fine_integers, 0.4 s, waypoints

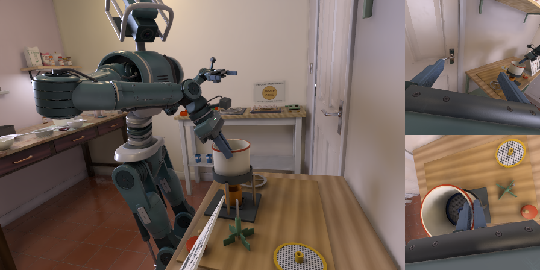R 392 -322 217, 49 5 -87, -12 -98 -13, 7. L 348 367 415, 72 -70 -7, -70 -71 -12, 110. Base. Camera 450 -964 454, -19 94 -27, 98 17 -9
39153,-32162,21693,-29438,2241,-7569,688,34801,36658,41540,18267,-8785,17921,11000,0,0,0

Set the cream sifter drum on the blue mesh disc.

39120,-32111,20357,-29402,2248,-7567,38,34795,36667,41541,18264,-8784,17924,11000,-1,-22,-1
